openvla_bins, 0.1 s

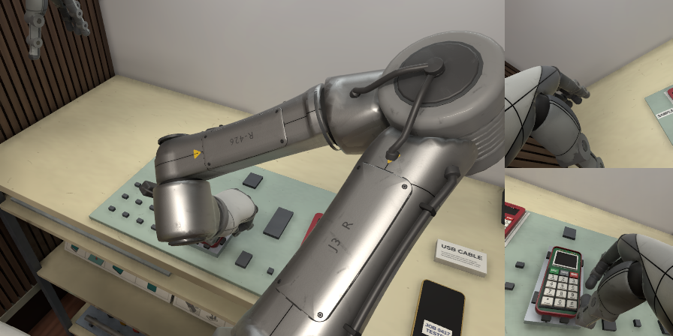R -54 117 745, -14 60 79, 69 -51 51, 1, tips 18 38 122, 19 64 124, 7 47 80, -11 44 71. L -357 -238 740, -2 76 65, -32 61 -73, 104, tips 9 10 133, 25 -112 135, 7 -113 135, -11 -113 131. Camera 628, 2 -76 -65

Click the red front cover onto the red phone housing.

133 128 129 127 135 135 11 128 127 128 128 130 128 128 128 128 128 128 128 128 128 128 128 128 128 255 128 128 128 128 128 128 128 128 128 128 128 128
